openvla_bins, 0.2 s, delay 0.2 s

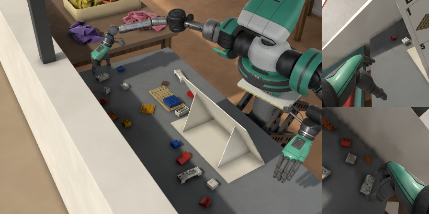R -314 -195 2041, 0 77 64, -77 41 -49, 51, tips 15 2 124, 15 91 125, 6 44 74, -10 41 66, -21 39 60. L 449 217 1390, 0 78 62, 72 -44 54, 96, tips 15 12 123, 21 -106 124, 4 -106 125, -13 -107 122, -28 -104 102. Base. Camera 1189, 0 -78 -63

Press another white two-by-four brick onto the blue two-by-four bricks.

128 137 135 127 128 128 133 128 128 128 128 128 128 128 128 128 128 128 128 128 128 128 128 128 128 128 128 128 255 128 128 128 128 128 128 128 128 128 128 128 128 128 128 128 128 128 128
